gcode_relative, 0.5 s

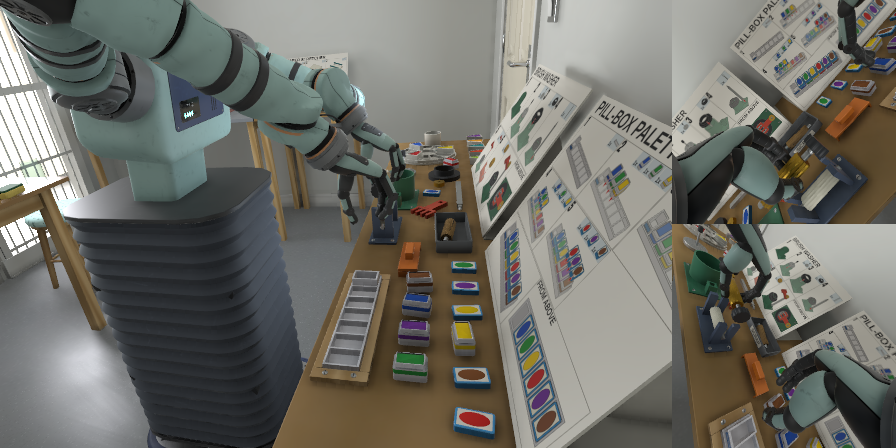R 462 -184 122, 1 1 -100, 87 49 1, 30, tips 13 18 104, 17 61 105, 4 61 106. L 460 -2 114, 0 1 -100, -100 3 0, 18, tips 14 -24 104, 18 -54 105, 4 -55 105. Base. Camera 585 -771 386, -26 87 -42, 97 24 -11

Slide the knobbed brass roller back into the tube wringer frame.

T1 G91 G1 X0.1 Y-11.1 Z0.4 A0.0 B0.3 C1.3 S30.2
T2 G91 G1 X0.0 Y-5.6 Z-16.4 A0.1 B0.0 C1.3 S2.3
